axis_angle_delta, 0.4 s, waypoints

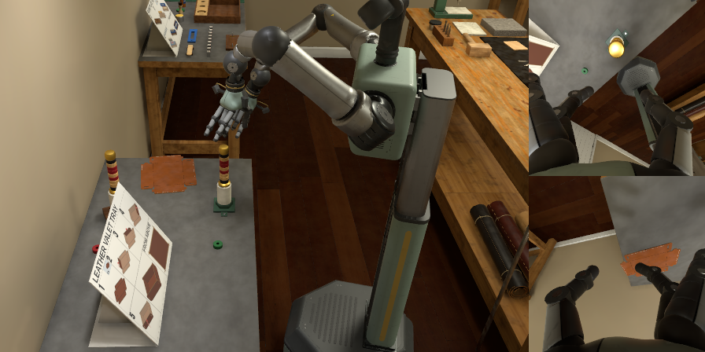R 587 -288 184, 41 4 -91, -9 100 0, 53, tips 0 -36 145, 23 103 129, 0 35 146, -23 101 131. L 503 42 360, 0 1 -100, -54 -84 -1, 70, tips 0 45 145, 23 -102 129, 0 -42 147, -23 -103 129. Base. Camera 115 1545 1291, 15 -80 -59, -98 -21 4

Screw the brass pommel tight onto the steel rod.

done
